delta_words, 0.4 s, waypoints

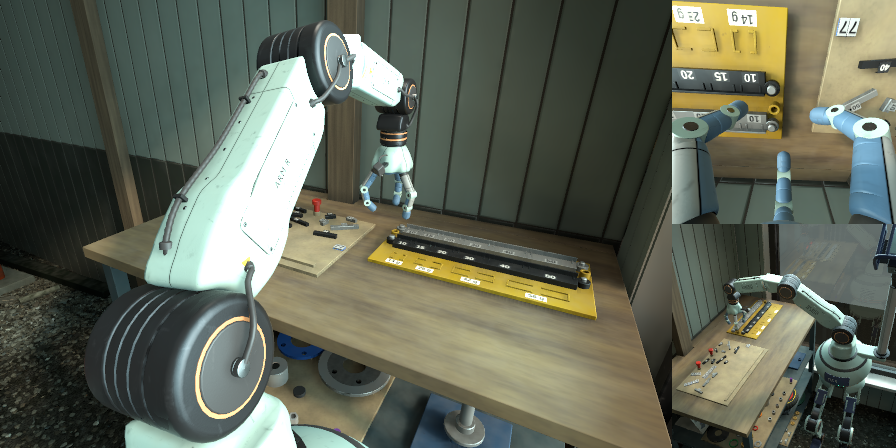R 131 323 851, 2 100 1, -56 0 83, 76, tips 0 -53 147, 35 21 143, -38 22 146. Base. Camera 414, 0 40 92, 100 0 0

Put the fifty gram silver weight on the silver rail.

R left 86 down 16 away 39 tipnear 1 ccw 28 tipleft 1 close 34t500518490i485491489m517491487 B500500500
